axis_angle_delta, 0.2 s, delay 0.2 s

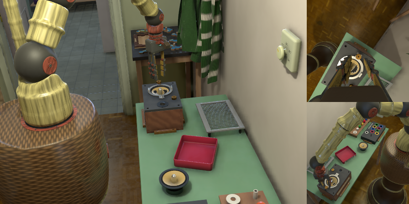R 505 474 187, 0 0 -100, 90 44 0, 42. Base. Camera 187 -1089 956, 15 85 -50, 97 -22 -7

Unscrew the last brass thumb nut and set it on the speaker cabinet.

position: -0.1 0.5 0.0; rotation: 0.13 -0.19 -0.97 1.6
base: 0.0 0.0 0.0
